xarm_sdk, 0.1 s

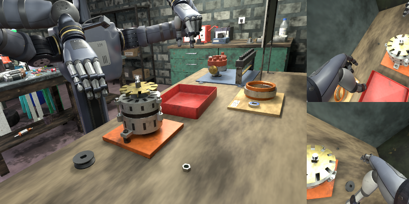R 512 -176 199, 2 0 -100, 99 -15 2, 96, tips 15 -27 114, 21 121 115, 4 122 116, -12 122 112, -28 117 92. L 511 179 274, 0 0 -100, -97 25 0, 45, tips 15 -6 125, 15 -87 125, 6 -44 74, -10 -40 66, -21 -39 60. Camera 1002 -344 345, -75 55 -37, 62 78 -9
right.set_servo_cartesian([512.3, -175.7, 199.4, 179.0, -0.2, 81.6])
right.set_gripper_position(850)
right.move_thumb(14.9, -26.9, 114.1)
right.move_index(21.0, 121.0, 114.7)
right.move_middle(4.2, 121.6, 115.7)
right.move_ring(-12.1, 121.6, 111.9)
right.move_little(-28.2, 117.1, 92.3)
left.set_servo_cartesian([511.1, 178.8, 273.7, 179.8, -0.1, -104.5])
left.set_gripper_position(394)
left.move_thumb(15.0, -6.0, 124.6)
left.move_index(15.1, -87.5, 125.2)
left.move_middle(6.3, -43.6, 73.8)
left.move_ring(-9.8, -40.0, 66.4)
left.move_little(-21.3, -39.0, 59.7)

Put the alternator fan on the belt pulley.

right.set_servo_cartesian([512.5, -151.1, 215.3, 178.7, 0.2, 81.1])
right.move_thumb(15.0, -27.5, 113.7)
right.move_index(21.0, 120.2, 114.6)
right.move_middle(4.2, 121.7, 115.6)
right.move_ring(-12.2, 121.4, 112.0)
right.move_little(-28.2, 118.2, 91.1)
left.set_servo_cartesian([511.4, 179.2, 273.7, 179.8, -0.1, -104.6])
left.move_thumb(15.0, -6.3, 124.6)
left.move_index(15.2, -87.5, 125.1)
left.move_middle(6.3, -43.6, 73.9)
left.move_ring(-9.9, -40.6, 66.2)
left.move_little(-20.7, -38.8, 59.7)
